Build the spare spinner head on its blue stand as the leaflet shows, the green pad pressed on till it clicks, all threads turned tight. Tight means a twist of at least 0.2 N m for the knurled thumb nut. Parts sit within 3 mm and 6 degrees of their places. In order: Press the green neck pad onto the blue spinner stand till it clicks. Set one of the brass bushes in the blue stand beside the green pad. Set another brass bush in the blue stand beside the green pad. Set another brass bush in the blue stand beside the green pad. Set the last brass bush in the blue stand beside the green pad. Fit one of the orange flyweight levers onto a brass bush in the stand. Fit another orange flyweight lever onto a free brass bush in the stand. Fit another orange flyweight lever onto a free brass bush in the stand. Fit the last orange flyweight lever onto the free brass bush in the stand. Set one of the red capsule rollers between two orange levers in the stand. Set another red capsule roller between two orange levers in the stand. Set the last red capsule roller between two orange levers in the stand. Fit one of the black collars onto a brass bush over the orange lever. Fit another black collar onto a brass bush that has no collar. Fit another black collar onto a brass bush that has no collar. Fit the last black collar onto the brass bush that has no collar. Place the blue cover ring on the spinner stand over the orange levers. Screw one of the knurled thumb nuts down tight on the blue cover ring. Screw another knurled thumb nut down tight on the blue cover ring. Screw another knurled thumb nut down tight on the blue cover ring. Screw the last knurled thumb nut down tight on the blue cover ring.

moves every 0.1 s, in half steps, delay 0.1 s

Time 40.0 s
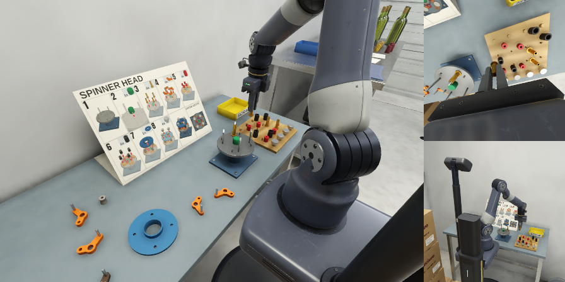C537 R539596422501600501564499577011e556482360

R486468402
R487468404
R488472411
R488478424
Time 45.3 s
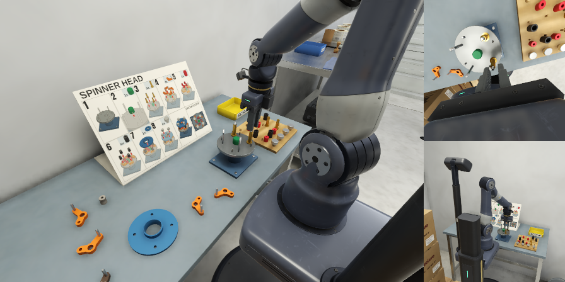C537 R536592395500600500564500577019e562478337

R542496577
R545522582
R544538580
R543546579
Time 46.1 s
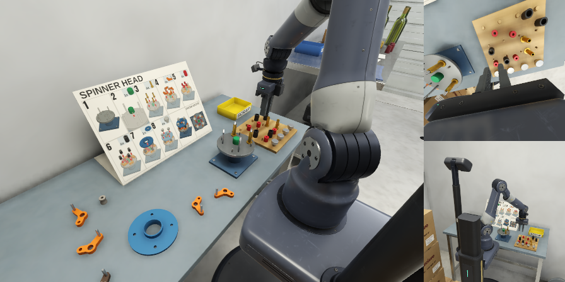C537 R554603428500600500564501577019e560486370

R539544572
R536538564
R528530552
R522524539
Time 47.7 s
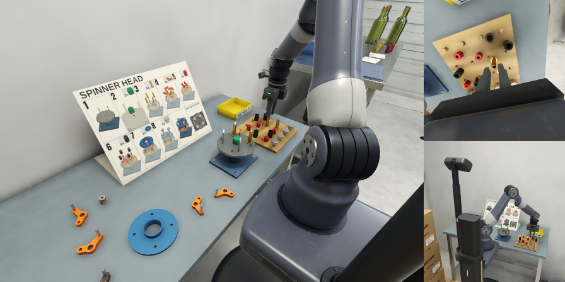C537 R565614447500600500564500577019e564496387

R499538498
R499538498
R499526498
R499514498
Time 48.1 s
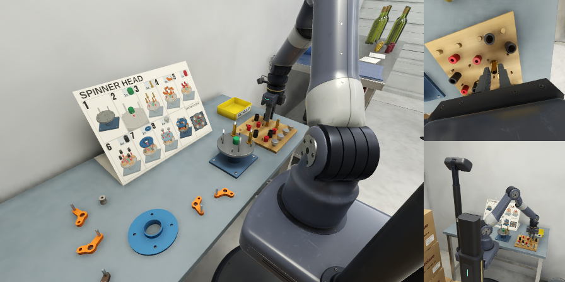C537 R564622447500600500564500577019e564500391

hold
hold
R502498499500500500481
R502500499
hold
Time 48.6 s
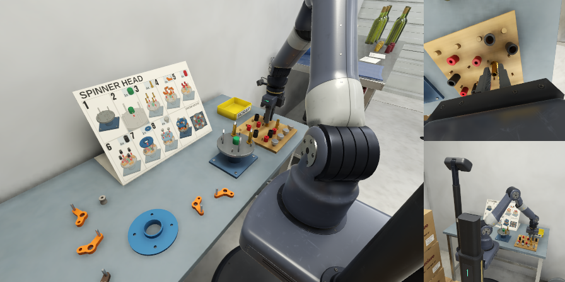C537 R564622447500600500564500577012e564500391

hold
hold
hold
R499478498
R496454495
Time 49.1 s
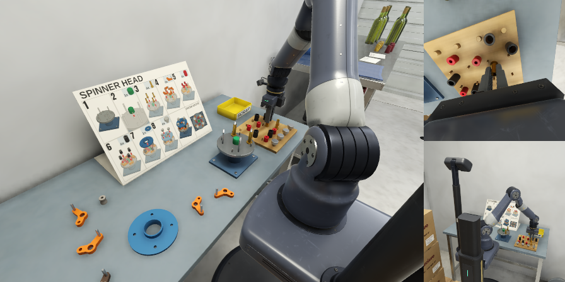C537 R564621447500600500564500577011e564499390

R483436480
R467434460
R452438446
R443448438
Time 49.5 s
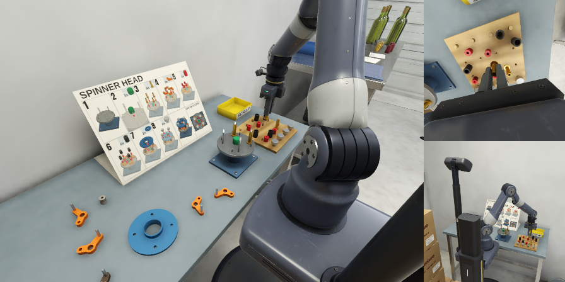C537 R558607440500600500564500577011e561491378

R438456432
R437460428
R437464428
R435464429
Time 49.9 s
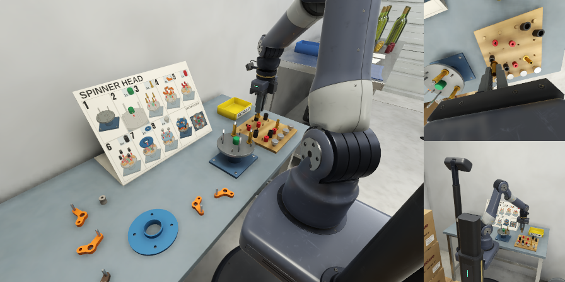C537 R544598425501600500564499577011e557484363

R435464429
R436466431
R436466431
R436464431
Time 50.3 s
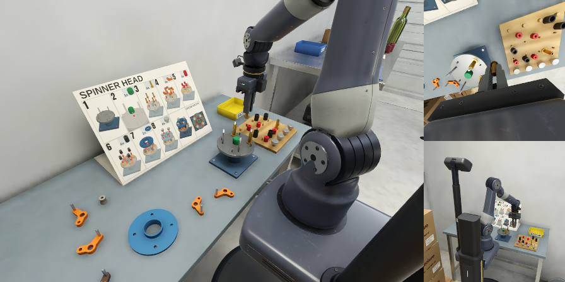C537 R530591410501600500564499577011e556480349

R436466431
R435470429
R442484437
R451498447
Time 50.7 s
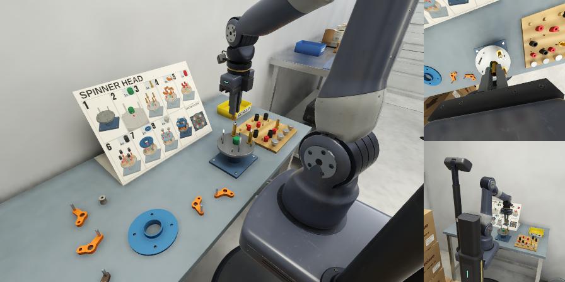C537 R516585396501600501564499577011e558478340

R469516466
R483524483
R492518494
hold
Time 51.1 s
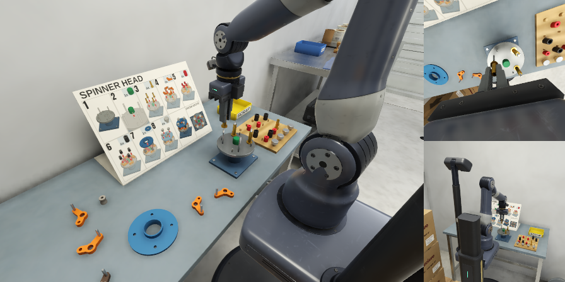C537 R511589391500600500564500577011e556478341

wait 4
R501500502
R503500503
hold
hold
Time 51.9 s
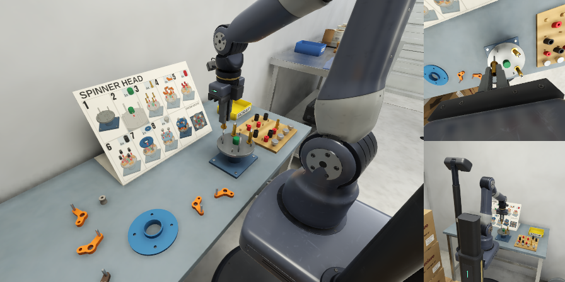C537 R512589391500600500564500577011e556478341

hold
R500502500
R499504498500500497500
R500508497502500496500
R502508499503500497500
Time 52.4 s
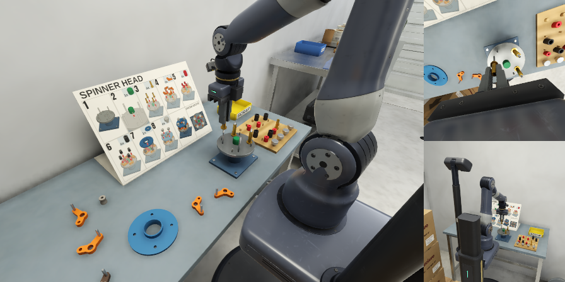C537 R511590391502600501564498577011e555479341

R502510499
R500510500502500499500
R500510500
R500508500
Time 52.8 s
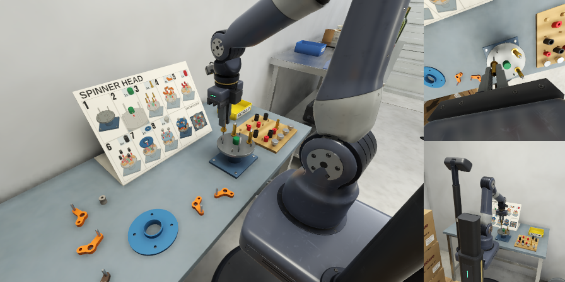C537 R511592391503600502564497577011e554479342

R500508500
R500510500
R500508500
hold
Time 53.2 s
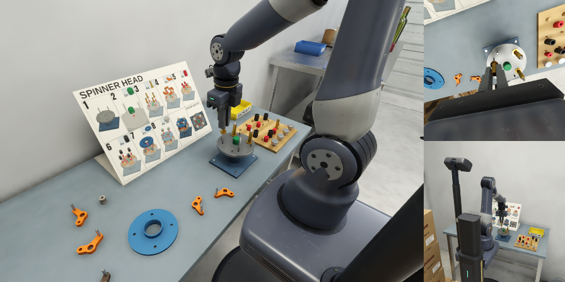C537 R511594391503600502564496577011e553479343

hold
hold
R500510500497500503500
R501522502495500504500
R501530502495500504500
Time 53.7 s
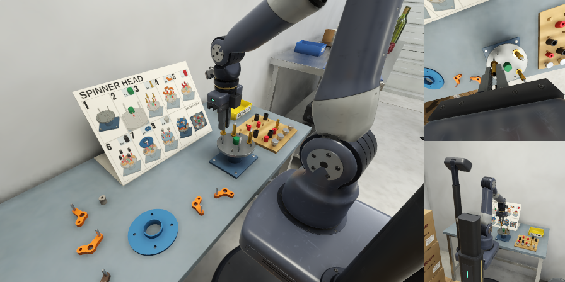C537 R511597391502600500564499577011e551479345

R503532500
R503532500
R501526502
R500518500
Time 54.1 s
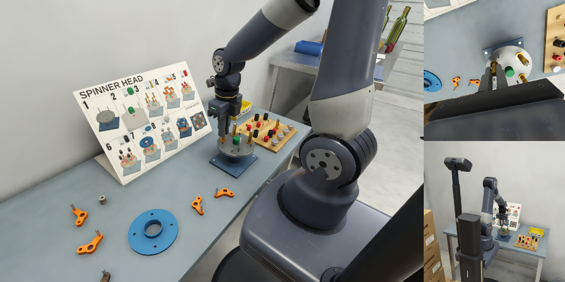C537 R512603391501600499564500577011e548481349

R500512500500500503500
hold
R501502502500500500500
hold
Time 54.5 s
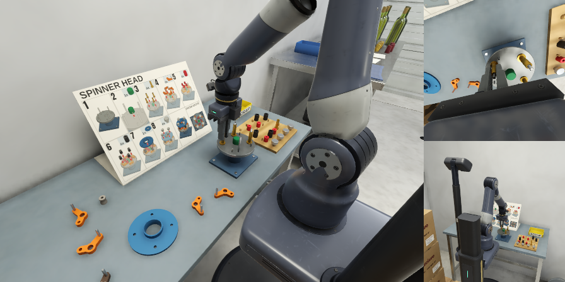C537 R512605391500600499564501577011e547481351

hold
R500500500500500500510
R500500500500500500508
hold
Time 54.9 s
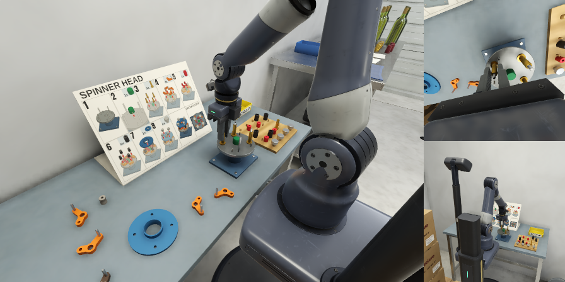C537 R511605391500600499564500577019e547481351

hold
R503486500
R503462500
R507438505
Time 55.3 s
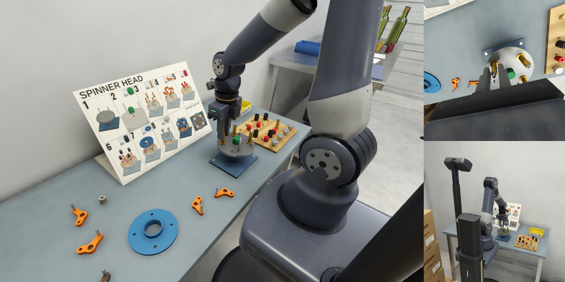C537 R512601391500600499564500577019e549480348

R515422511
R534428529
R558458548
R574490563
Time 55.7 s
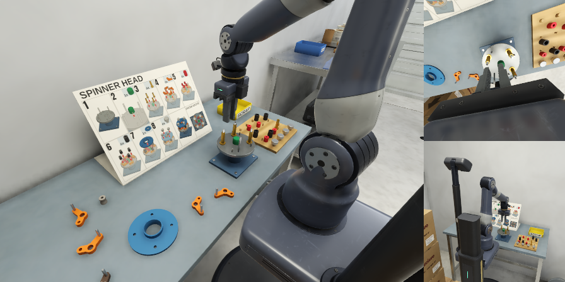C537 R519588397500600499564501577019e557478341

R579516566
R581532568
R579538566
R578540565
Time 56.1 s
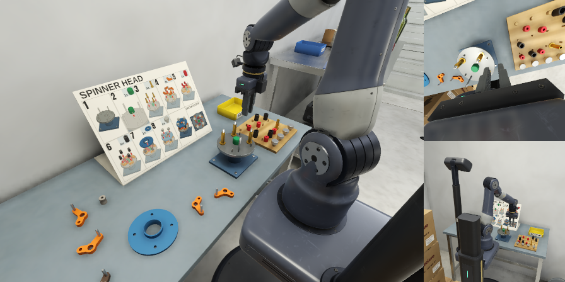C537 R536593411500600499564501577019e557480350

R577542566
R577542566
R579542566
R579540566
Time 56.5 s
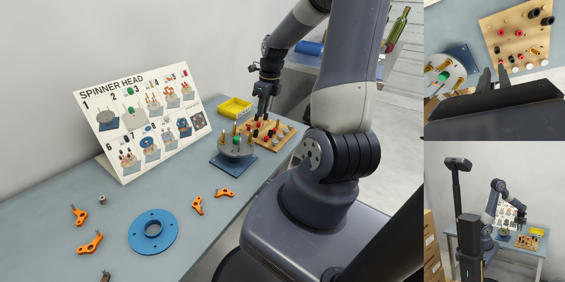C537 R553601425500600499564501577019e560484365

R578540565
R574540563503500500500
R565536555
R552532543
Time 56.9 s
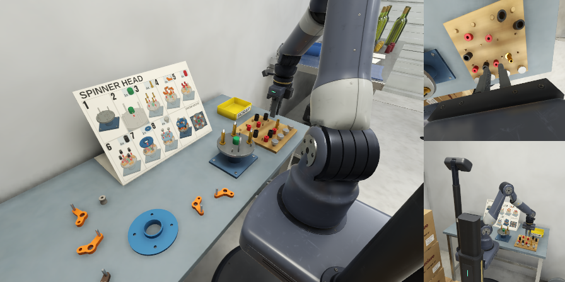C537 R569610438499600499564501577019e566491379

R534528529
R520522515
R508510506
hold
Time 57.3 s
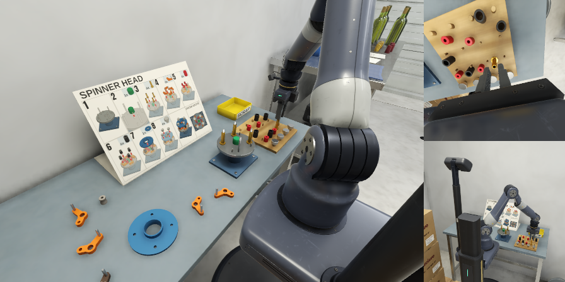C537 R574614442499600500564501577019e569494384

hold
hold
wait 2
R499500496
hold
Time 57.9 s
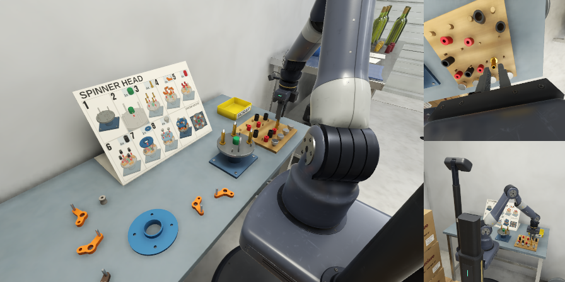C537 R574614442499600500564501577019e569494384

R499498498
hold
hold
R499520498
R499538498
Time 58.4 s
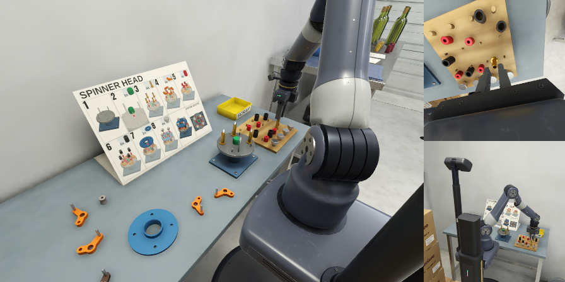C537 R573616442499600500564500577019e569495385

R499538498
R500526500
R500514500502498499500
hold
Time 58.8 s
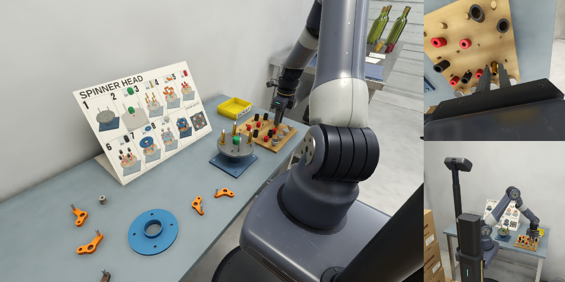C537 R573622442500600500564500577019e569498389

R500500497500500500500
R500500497500500500481
hold
hold
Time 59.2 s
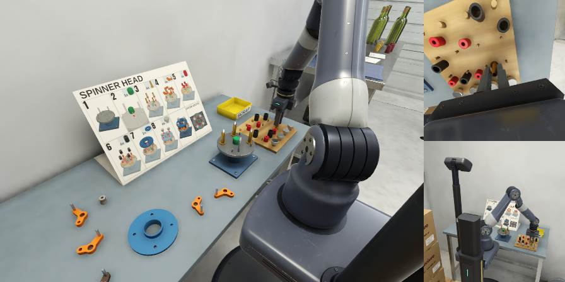C537 R573622442500600500563500577011e569498389

hold
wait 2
R499476498
R496454495
R484436477
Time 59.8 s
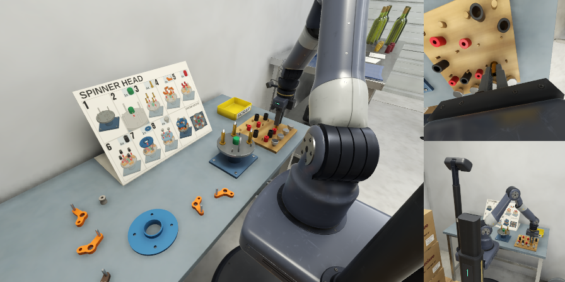C537 R573619442500600500563500577011e568495386

R468432456
R455438441
R448450432
R443458425
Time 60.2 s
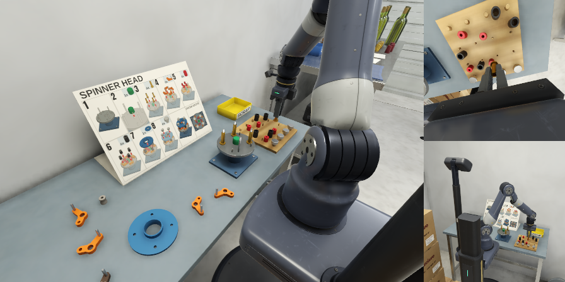C537 R566606432500600501563499577011e564486370

R440462422
R440464422
R441464424
R443464425
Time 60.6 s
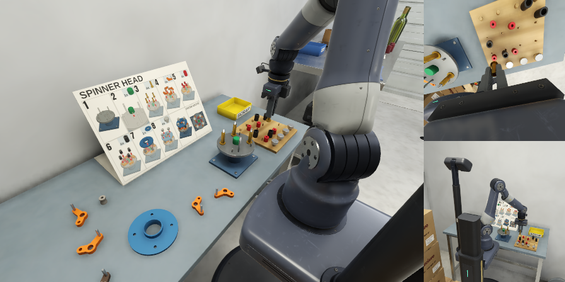C537 R553598416501600501563499577011e560480353

R440464422
R438464424
R441466427
R440466425
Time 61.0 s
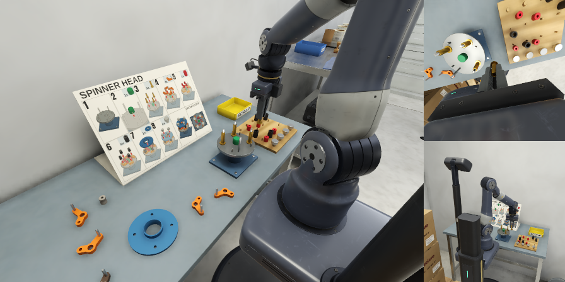C537 R540590400501600501563499577011e562478336

R441470424
R445484431
R453498441
R469514463496500501500
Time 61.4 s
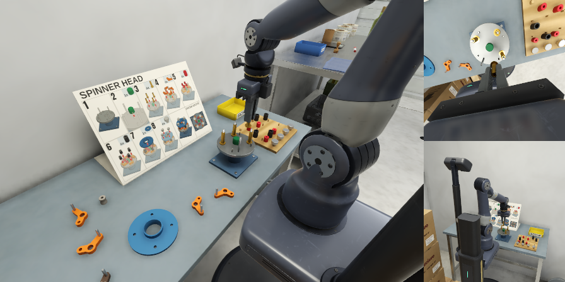C537 R527585384501600501563499577011e567478327

R483524480
R492518494
R497506500
hold
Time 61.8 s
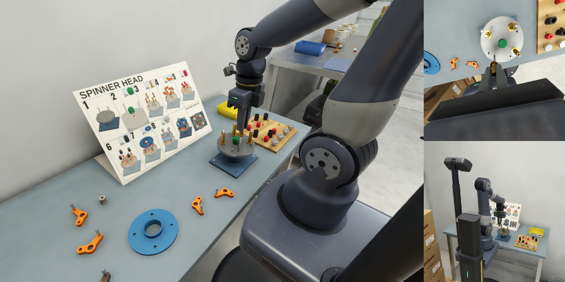C537 R524589380500600499563500577011e566478329

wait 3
R501500502
hold
R501500502
hold
hold
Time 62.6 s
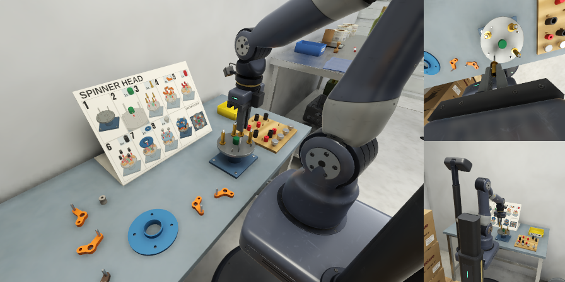C537 R524589380500600499563500577011e565478329

hold
R500504500504500499500
R500508500506500498500
R500510500
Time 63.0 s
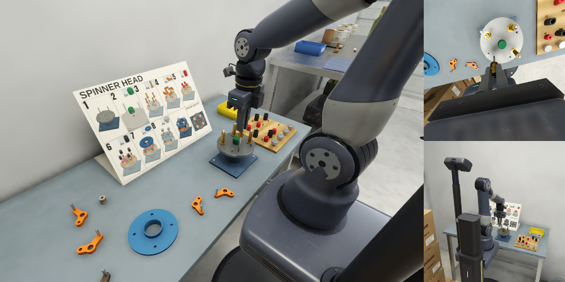C537 R524590380501600502563498577011e565478330

R502510499502500499500
R502510499503500497500
R500508500
R500508500
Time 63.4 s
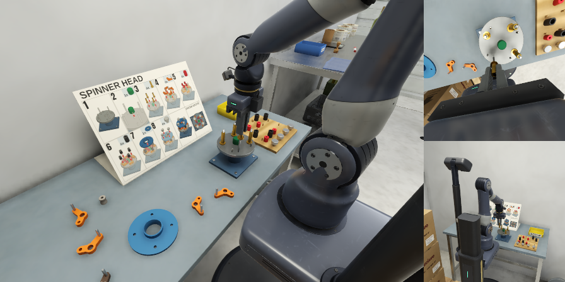C537 R524592380502600503563496577011e564478331

R500510500
R500510500
R500510500
R500506500498500501500
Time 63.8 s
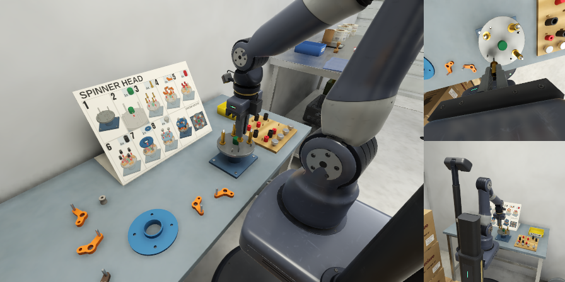C537 R524594380503600503563496577011e563478332

hold
hold
R501510502498500501500
R501520502495500504500
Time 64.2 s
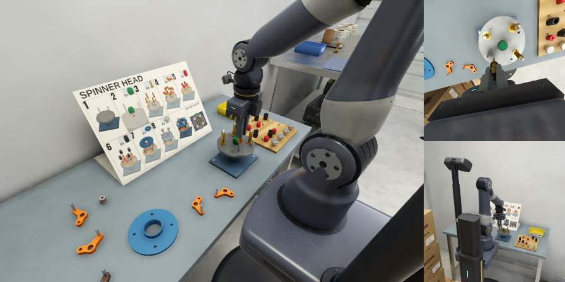C537 R524595380502600502563497577011e562478333

R501530502
R501532502
R501532502498500501500
R501526502
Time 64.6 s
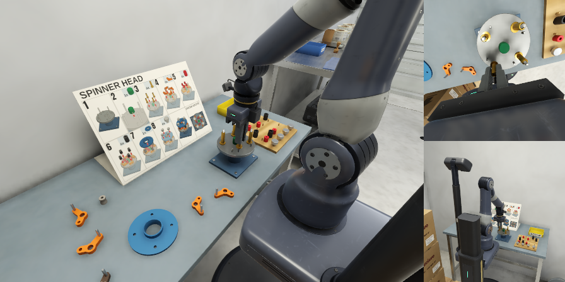C537 R524602380500600500563500577011e558478339

R501518502
R500512500
hold
hold
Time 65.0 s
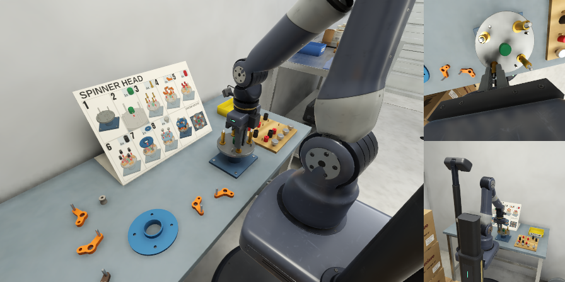C537 R524605380500600500563500577011e556478341

hold
R501500502500500500510
R501500502500500500508
hold
hold
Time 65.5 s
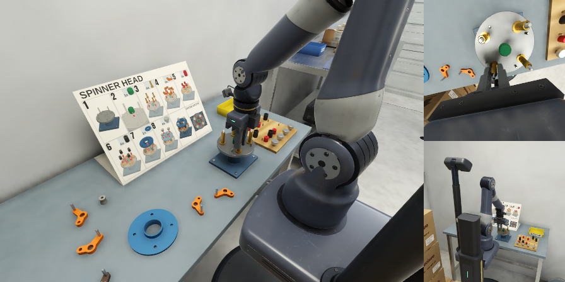C537 R524605380500600500563500577019e556478341

R500488500
R500468500
R500448494
R499432483500496500500
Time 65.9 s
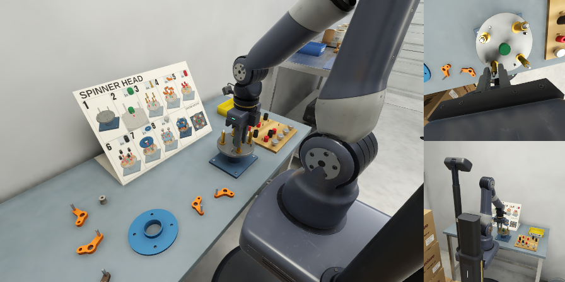C537 R524601380500600500563500577019e560478336

R492444460500492500506
R485478432500492500500
R480516417499490498500
R480540417497490500500
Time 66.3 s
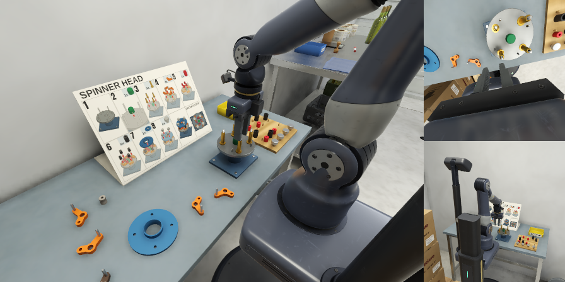C537 R521592369500600501559499580025e569478327

R484558428498490501500
R485574439498490501500
R490578457498490501500
R495578473498492501500
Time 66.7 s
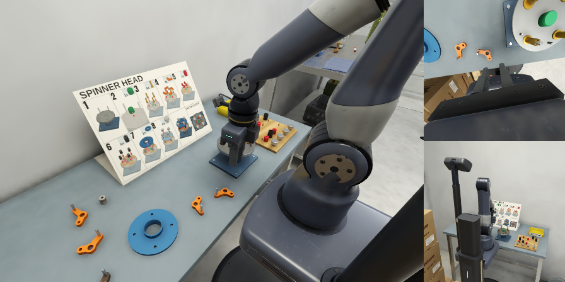C537 R518605355500600500553500585025e559478334

R498566486498494501500
R498548494500496500500
R500530497
hold
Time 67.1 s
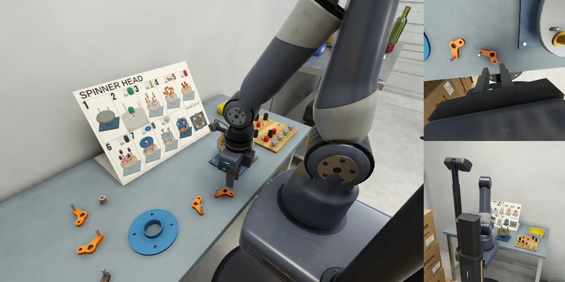C537 R517618352500600500549500587025e543480340

hold
hold
R501528502
R501554502500498500500
